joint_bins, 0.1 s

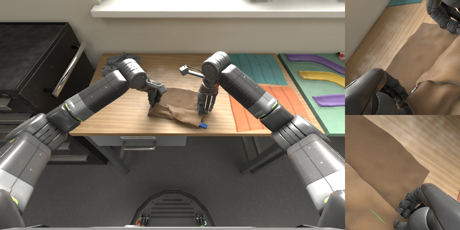R joints 57 24 -53 85 52 -103 56, 478 -118 804, -56 10 -82, 81 -14 -57, 10, tips 15 35 124, 21 59 126, 4 61 125, -12 57 122, -27 62 109. L joints 58 27 -61 90 48 -75 23, 530 78 803, -15 8 -98, -86 49 17, 10, tips 15 -33 124, 21 -58 126, 4 -58 126, -12 -60 122, -28 -62 109. Torso joints 261. Base. Head 0 52. Camera 101 0 1339, 56 0 -83, 0 -100 0

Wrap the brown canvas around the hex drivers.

128 128 128 127 128 128 127 3 128 129 128 128 126 128 128 127 128 128 127 128 128 127 128 128 128 128 128 128 128 128 0 128 127 128 128 130 128 128 130 128 128 129 128 128 129 128 128 128 128 128 128 128
